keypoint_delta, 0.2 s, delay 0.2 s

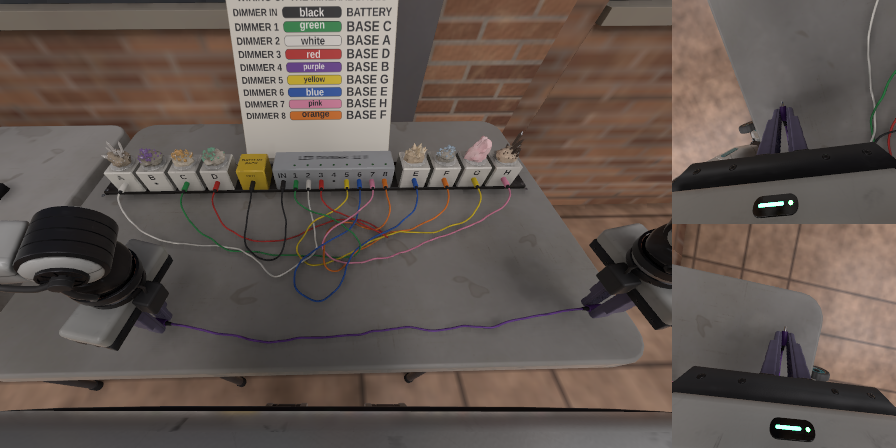R 458 454 164, 29 96 3, 8 1 -100, 11. L -306 462 141, -22 98 3, 16 0 99, 11. Base. Head 0 53. Camera 505, 0 79 61, 100 0 0

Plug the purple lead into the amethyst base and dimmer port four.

R458463559493500504502499528 L490458529506501499500501523 B500500500 E501500
